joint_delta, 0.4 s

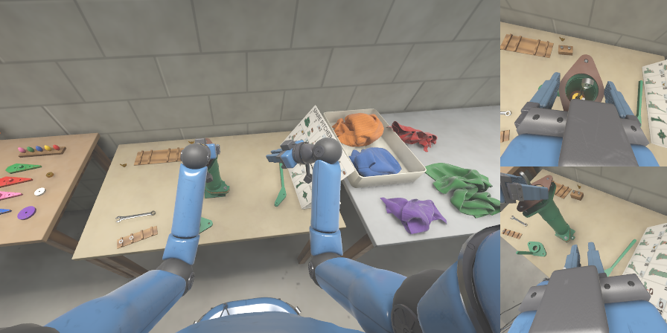R joints 7 15 119 35 -95 -33, 588 -146 309, 57 51 -64, 67 -74 0, 19. L joints -15 20 107 -12 -79 13, 670 101 288, 76 0 -65, 0 -100 0, 86. Torso joints 655. Base. Camera 106 -9 856, 63 -7 -78, -11 -99 0

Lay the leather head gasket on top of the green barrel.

L500497499500504501497 B500500500
